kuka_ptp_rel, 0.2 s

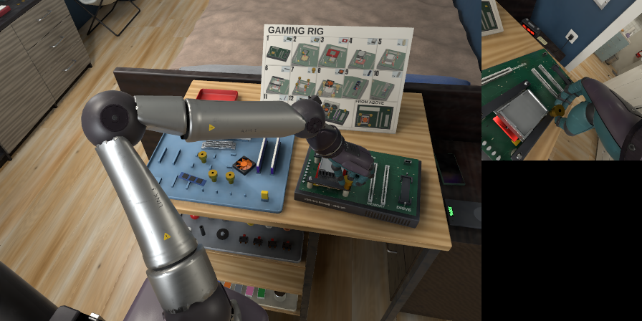R joints -47 42 -87 110 27 39 29, 464 -205 107, 0 0 -100, 29 -96 0, 15, tips 11 31 124, 24 61 125, 7 61 125, -10 43 56, -22 41 51. Torso joints 561. Base. Camera -108 -193 774, 62 28 -73, 33 -94 -8

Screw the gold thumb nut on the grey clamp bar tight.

PTP_REL {A1 -0.03, A2 -0.02, A3 -0.07, A4 -0.06, A5 -0.03, A6 0.09, A7 0.00}
GRIP(20.9)
SET_thumb({thumb_x 0.1, thumb_y -5.9, thumb_z 0.2})
SET_index({index_x 0.2, index_y 5.5, index_z 0.0})
SET_middle({middle_x -0.1, middle_y 5.7, middle_z 0.3})
